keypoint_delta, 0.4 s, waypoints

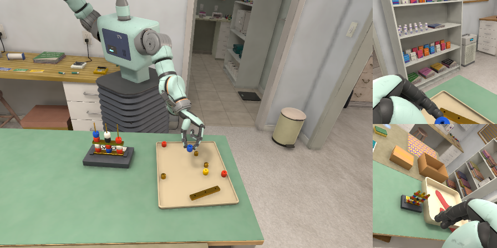R -503 62 917, 0 100 0, -56 0 -83, 81, tips 13 -10 103, 18 89 104, 3 90 105. L 48 414 537, -13 76 -63, -98 1 21, 6, tips 13 -26 104, 13 -53 105, 6 -37 54. Base. Camera 536, 5 53 85, 100 -9 0

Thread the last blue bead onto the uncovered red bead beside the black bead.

R500500500501499500501500500 L430472528475501513460501507t501493498i501507498m500500500 B500500500
